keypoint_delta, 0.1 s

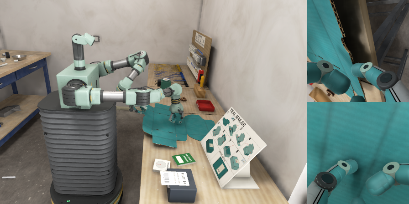R 208 701 1208, 17 98 -4, -95 17 27, 16, tips 0 -9 151, 17 10 109, -17 9 109. L -31 658 1255, 55 81 20, -77 58 -26, 10, tips 0 -2 145, 16 -9 108, -16 -9 108. Base. Camera 721, 3 42 91, 100 -6 0

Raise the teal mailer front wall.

R501495499493503499484501504t500499501i500500500m500500500 L493493500499502496505496499t500494496i500500500m500500500 B500500500
